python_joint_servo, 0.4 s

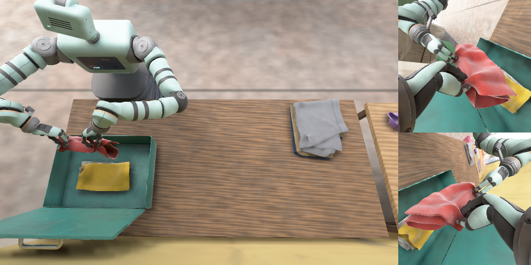R joints 96 61 -51 102 121 -79 -11, 542 -79 311, 42 0 -91, 0 100 0, 5, tips 15 33 104, 20 50 105, 4 50 105. L joints 88 52 -37 101 117 -92 -4, 543 66 312, 42 0 -91, 0 100 0, 5, tips 11 -40 102, 18 -54 105, 4 -61 105. Torso joints 183. Base. Camera 778 482 1135, -33 -1 -94, -1 100 -1
right.servo_j([1.671, 1.058, -0.890, 1.779, 2.105, -1.373, -0.184])
right.gripper.move(0.005)
right.move_thumb(0.015, 0.033, 0.104)
right.move_index(0.020, 0.050, 0.105)
right.move_middle(0.004, 0.050, 0.105)
left.servo_j([1.535, 0.909, -0.648, 1.761, 2.045, -1.612, -0.069])
left.gripper.move(0.005)
left.move_thumb(0.011, -0.040, 0.102)
left.move_index(0.018, -0.054, 0.105)
left.move_middle(0.004, -0.061, 0.105)
torso.move(0.183)
base.move(0.000, 0.000, 0.000)

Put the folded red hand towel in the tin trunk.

right.servo_j([1.668, 1.063, -0.888, 1.781, 2.107, -1.373, -0.187])
right.gripper.move(0.000)
right.move_thumb(0.017, 0.063, 0.086)
right.move_index(0.016, 0.029, 0.095)
right.move_middle(0.004, 0.039, 0.100)
left.servo_j([1.539, 0.905, -0.650, 1.760, 2.043, -1.614, -0.066])
left.gripper.move(0.000)
left.move_thumb(0.017, -0.064, 0.087)
left.move_index(0.017, -0.034, 0.097)
left.move_middle(0.004, -0.050, 0.101)
